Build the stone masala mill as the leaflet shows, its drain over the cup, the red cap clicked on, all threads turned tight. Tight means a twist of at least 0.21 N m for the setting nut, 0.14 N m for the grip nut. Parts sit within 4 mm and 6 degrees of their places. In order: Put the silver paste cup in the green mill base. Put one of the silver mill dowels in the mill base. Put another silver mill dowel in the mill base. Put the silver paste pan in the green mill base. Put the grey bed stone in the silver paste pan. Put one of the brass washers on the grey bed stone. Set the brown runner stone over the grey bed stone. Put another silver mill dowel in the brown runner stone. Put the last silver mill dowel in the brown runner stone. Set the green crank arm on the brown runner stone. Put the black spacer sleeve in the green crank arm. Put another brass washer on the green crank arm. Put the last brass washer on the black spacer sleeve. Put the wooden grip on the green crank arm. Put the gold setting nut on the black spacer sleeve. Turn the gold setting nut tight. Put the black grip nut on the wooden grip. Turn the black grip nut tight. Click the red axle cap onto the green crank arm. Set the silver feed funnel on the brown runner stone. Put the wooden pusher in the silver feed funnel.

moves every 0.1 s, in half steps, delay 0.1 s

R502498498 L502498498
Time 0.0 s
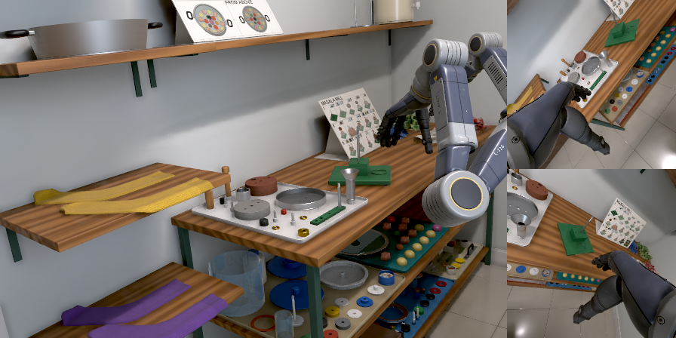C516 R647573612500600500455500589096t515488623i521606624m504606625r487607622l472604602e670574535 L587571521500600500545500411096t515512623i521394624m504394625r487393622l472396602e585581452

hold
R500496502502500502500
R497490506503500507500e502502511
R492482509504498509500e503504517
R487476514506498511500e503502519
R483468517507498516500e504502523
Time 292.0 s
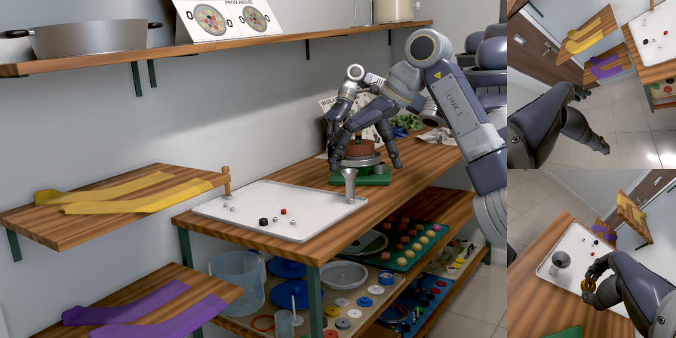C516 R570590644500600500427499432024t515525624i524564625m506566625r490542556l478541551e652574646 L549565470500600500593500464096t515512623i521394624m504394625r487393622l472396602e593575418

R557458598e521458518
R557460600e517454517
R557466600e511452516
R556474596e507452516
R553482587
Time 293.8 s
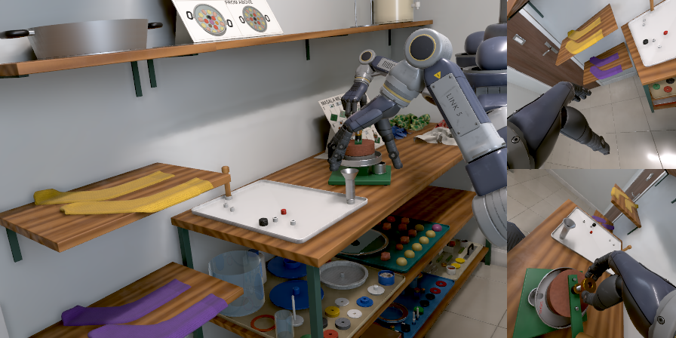C516 R591585682500600500427500432024t515525624i524564625m506566625r490542556l478541551e657560652 L549565470500600500593500464096t515512623i521394624m504394625r487393622l472396602e593575418

hold
R503502496t500512497m501495499r500501499
R505506497
hold
hold
hold
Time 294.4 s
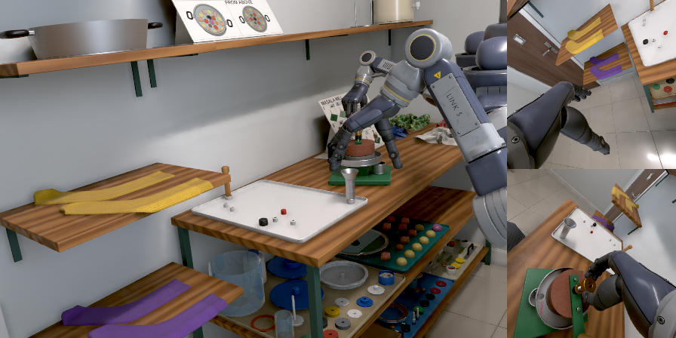C516 R592586682500600500427500432024t514526624i524564625m507567626r490543556l478541551e657561651 L549565470500600500593500464096t515512623i521394624m504394625r487393622l472396602e593575418

R500502498
R500504498
R502506498
R502506498
hold
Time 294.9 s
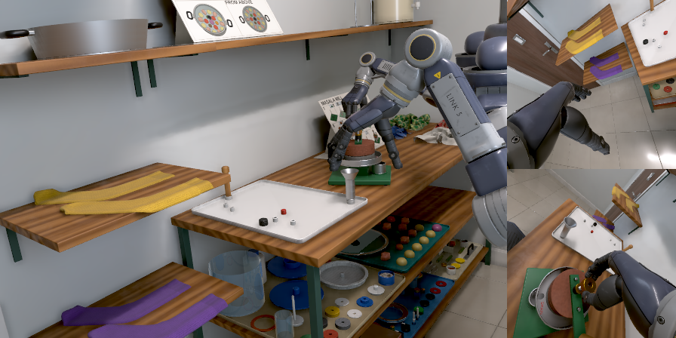C516 R592587682500600500427500432024t514526624i524564625m507567626r490543556l478541551e657561651 L549565470500600500593500464096t515512623i521394624m504394625r487393622l472396602e593575418

hold
hold
R502506498
R502512498t502512497i499495499m499494497
R502516498
R500514498
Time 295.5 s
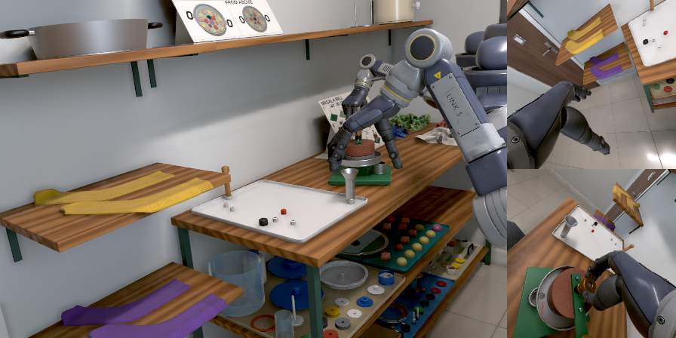C516 R592590682500600500427500432024t514526624i524564626m506567625r490543556l478541551e657563651 L549565470500600500593500464096t515512623i521394624m504394625r487393622l472396602e593575418

R500514498
R502512498
R502508498
hold
hold
hold
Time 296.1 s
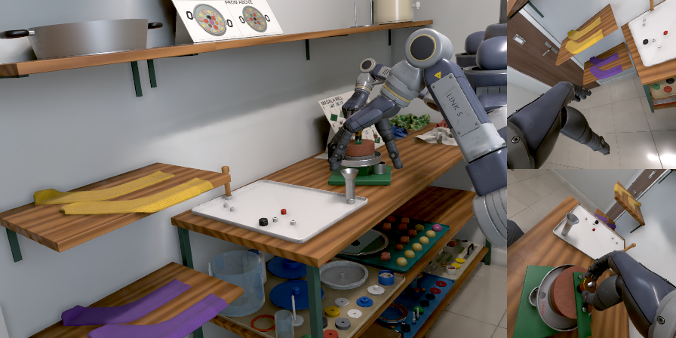C516 R592593682500600500427500432024t515526624i524564626m506566625r490543556l478541551e658564650 L549565470500600500593500464096t515512623i521394624m504394625r487393622l472396602e593575418

R502500500500510500500t502516496i499492498m500493498
R502500500500526500500t502517496m500492498e525512494
R504502501500556500500
R504502501500586500500t502517495i498491497
R504502501500602500500
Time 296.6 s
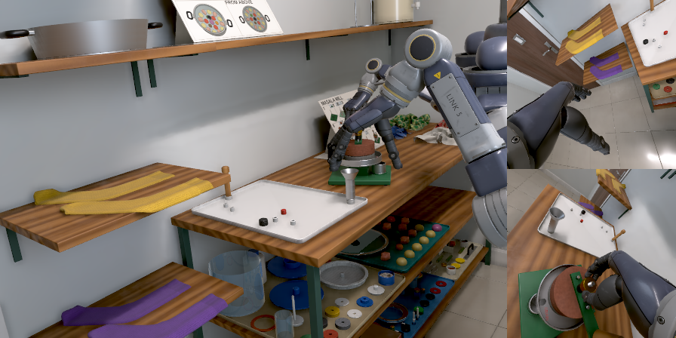C516 R592593682500600500406500466024t514527624i525564626m506567625r490543556l478541551e667571647 L549565470500600500593500464096t515512623i521394624m504394625r487393622l472396602e593575418

R504502501500606500500e555546465
R504502501500606498500
R504502501500604498500
R504500501500604500500
R504500499500606498500
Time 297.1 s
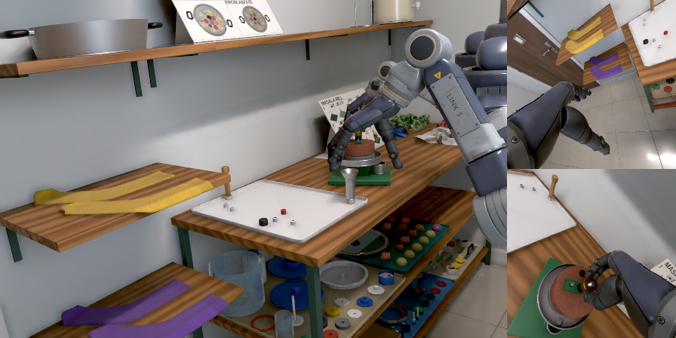C516 R591593682499600499420500560023t514527624i525564626m506567625r490543556l478541551e675581640 L549565470501600500593500464096t515512623i521394624m504394625r487393622l472396602e593575418

R504502499500606498500e463498512
R504502499500604498500t503515496m500490496
R506500499500604498500
R506500499500598498500t502512497i498492498m500493497
R504502499501562496500t500504499i499497499m500498499e447486511
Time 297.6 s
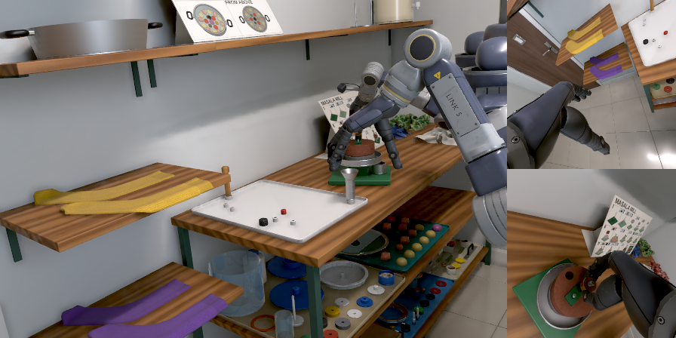C516 R591593682499600501510499599024t516527624i525565626m506567625r490543556l478541551e659580644 L548565470500600500593500464096t515512623i521394624m504394625r487393622l472396602e593575418

R505502497499514496500t499500500i500501500m500501501
R507502497498462498500t499499500i500502500m500503501
R504502499498422500500t499497500i500503500m500503500e563514487
R502500498500404500500t499496500i500503500m500504500
R502498498500400500500t500494500i499508499m500505500r500498504l500500503e564506483
